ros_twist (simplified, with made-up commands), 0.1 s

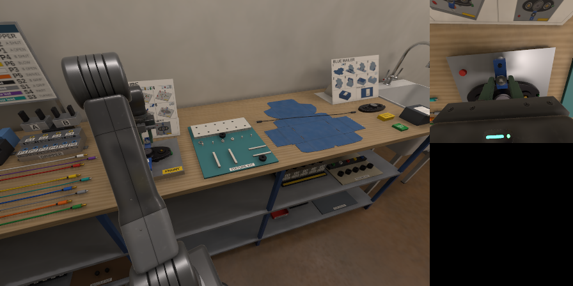R 658 -58 83, 0 0 -100, -17 -99 0, 31. Camera -91 -38 627, 69 -35 -63, -45 -89 0

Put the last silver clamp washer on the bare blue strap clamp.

twist: {linear: {x: 0.002, y: -0.009, z: 0.085}, angular: {x: 0.00, y: 0.00, z: 0.00}}
gripper: {position: 0.038}
